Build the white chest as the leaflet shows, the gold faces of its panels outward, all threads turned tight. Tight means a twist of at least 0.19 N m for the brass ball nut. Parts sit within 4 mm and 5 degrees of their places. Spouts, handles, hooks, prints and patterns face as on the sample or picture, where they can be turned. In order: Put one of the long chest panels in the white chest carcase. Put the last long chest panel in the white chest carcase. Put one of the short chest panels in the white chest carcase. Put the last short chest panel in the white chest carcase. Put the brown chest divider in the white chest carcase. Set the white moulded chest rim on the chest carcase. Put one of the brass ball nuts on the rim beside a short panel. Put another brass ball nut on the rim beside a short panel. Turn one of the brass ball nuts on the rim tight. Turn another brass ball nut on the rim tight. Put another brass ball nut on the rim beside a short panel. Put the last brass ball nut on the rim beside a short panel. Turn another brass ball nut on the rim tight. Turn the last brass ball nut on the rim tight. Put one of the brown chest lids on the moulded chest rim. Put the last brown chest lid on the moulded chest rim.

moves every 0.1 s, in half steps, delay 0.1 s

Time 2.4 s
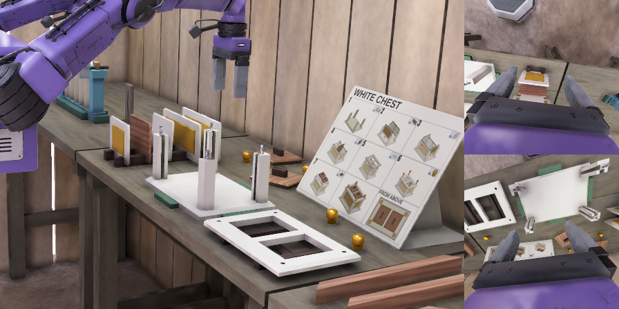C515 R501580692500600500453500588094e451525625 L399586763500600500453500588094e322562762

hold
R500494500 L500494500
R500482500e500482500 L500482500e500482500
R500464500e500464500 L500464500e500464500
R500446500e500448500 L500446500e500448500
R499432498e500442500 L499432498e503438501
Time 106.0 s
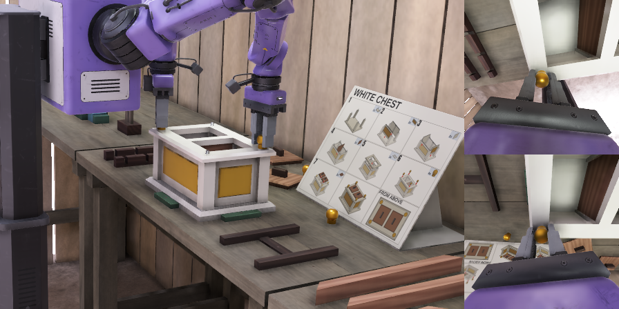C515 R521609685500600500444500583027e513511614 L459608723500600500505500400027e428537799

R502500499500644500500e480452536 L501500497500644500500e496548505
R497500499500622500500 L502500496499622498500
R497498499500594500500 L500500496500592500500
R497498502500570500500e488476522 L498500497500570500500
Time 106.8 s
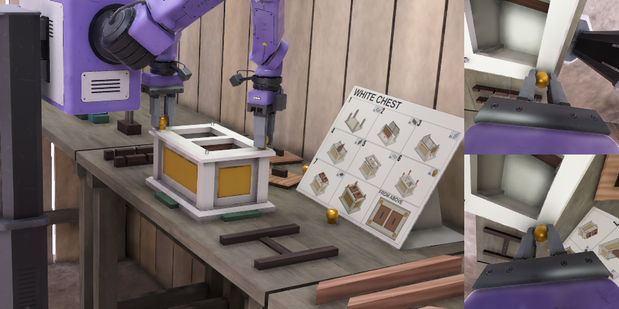C515 R522609685500600499547501588027e508501622 L460608723500600501414501449027e428546800

hold
hold
hold
R499498503500506500520 L497500499500504500520
hold
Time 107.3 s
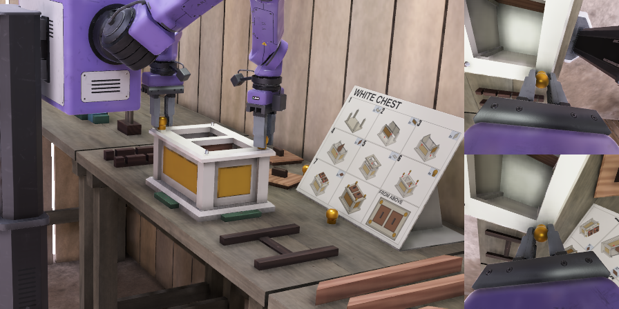C515 R522609685500600500550500586026e508500622 L460608723500600500412500452026e428547800

hold
hold
R500496500500492500500 L500494500498492501500e497504502
R500486500500474500500 L500484500500474500500
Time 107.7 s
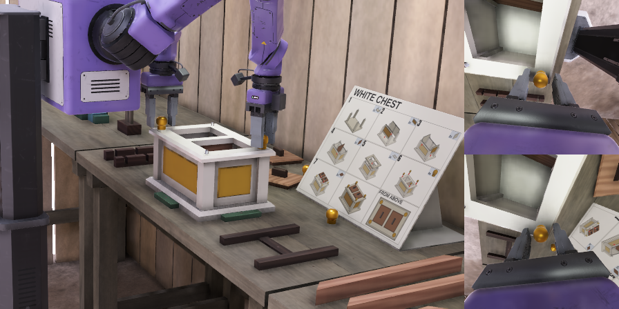C515 R522609685500600500552500585046e508500623 L459609723500600500411500454046e428547800

R500470500500450500500e501510467 L500470500500450500500
R500454500500426500500e500516453 L500456500500426500500
R499444498500408500500e498520447 L499444498500408500500
R499440498500400500500e498520447 L499438498500400500500
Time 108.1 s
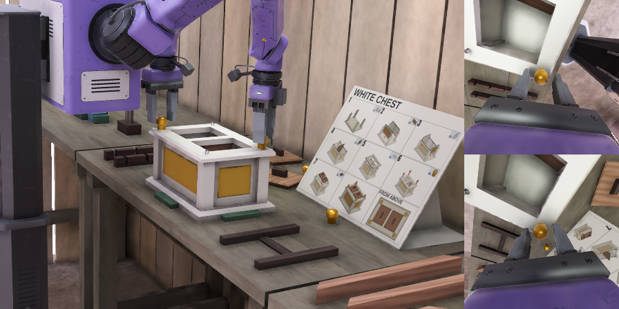C515 R522605686500600500532500595046e508501619 L459605723500600500424500435046e428543800

R500444500500406500500e499518456 L499444498500406500500
R500454500500424500500e499516468 L500454500500424500500
R500468500500446500500 L500470500500448500500
L501484502500470500500
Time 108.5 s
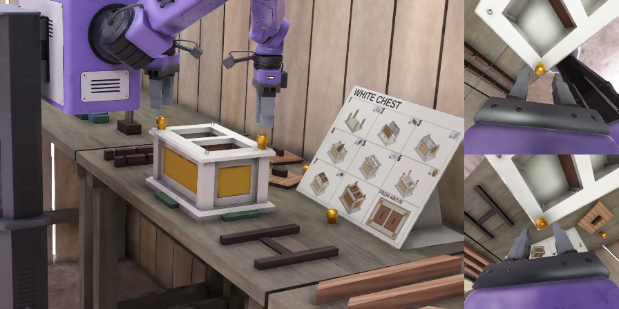C515 R522596685500600500481500598046e508504611 L459596722500600500466500406046e427532799

hold
L500498500
hold
hold
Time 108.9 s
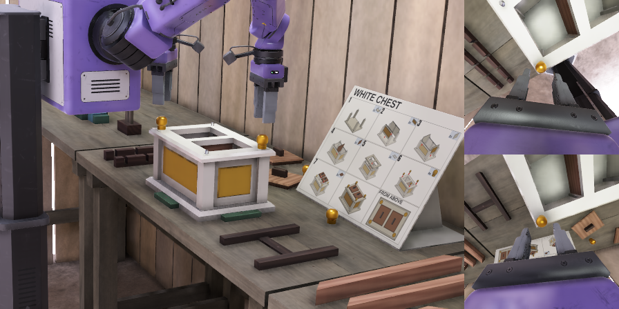C515 R522594685500600500468500595046e508505610 L459594723501600500479500402046e426529799

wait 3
R498500501
hold
hold
B500500496
B501500485
B503500468
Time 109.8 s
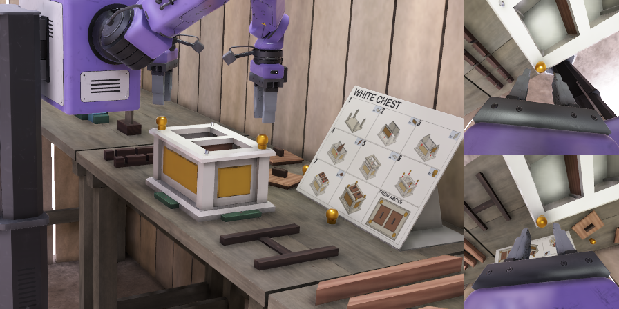C515 R522594685500600500469500595046e508505610 L460594722501600500478500402046e426529799

B504500452
R502502496 B505500440
B506500432
R500500496 B506500428
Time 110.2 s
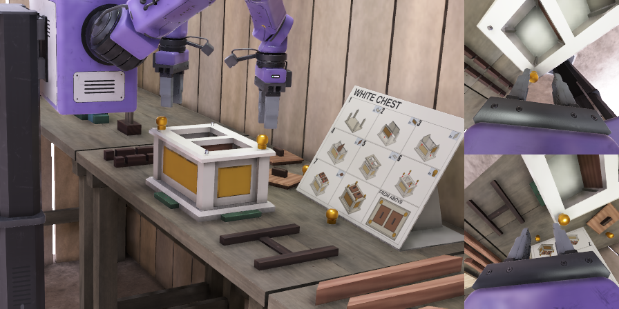C515 R523594669500600500483500599046e500505598 L467594715501600500464500407046e442529796

L499500498500502500500 B506500428
B505500434
B505500443
B504500457
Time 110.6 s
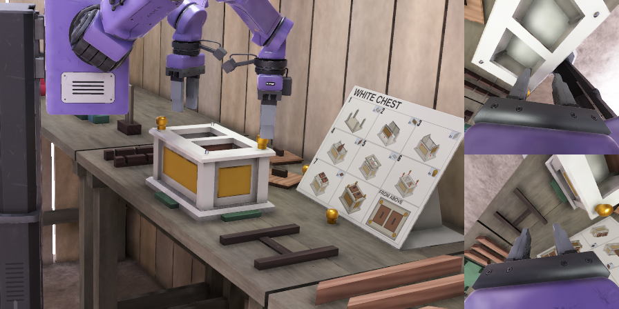C515 R521594646500600500503500600046e484505581 L475594702500600500446500416046e468529787

R499498503 L499498503 B503500473
R500498504 B501500489
R501498506 L499500506500498500500
hold
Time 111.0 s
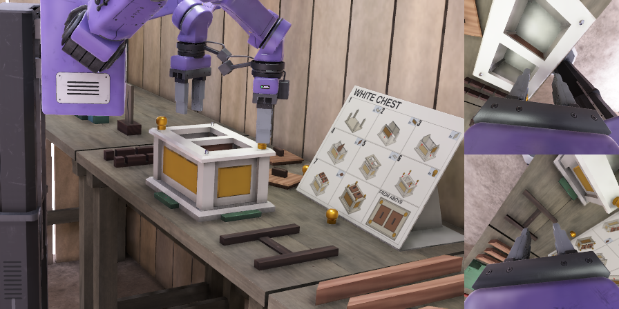C515 R520594638500600500510500599046e476505575 L478593698500600500440500420046e479529781

R499500503
hold
hold
hold
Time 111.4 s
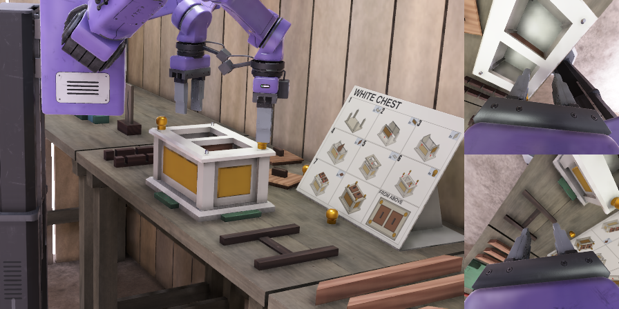C515 R520594639500600500510500599046e476505576 L478594698500600500441500420046e478529781

hold
R513512510500494500506 L515504512500476500506
R531528521500488500500 L531508523500448500500
R556548534500478500500 L553514540500414500500e473490533
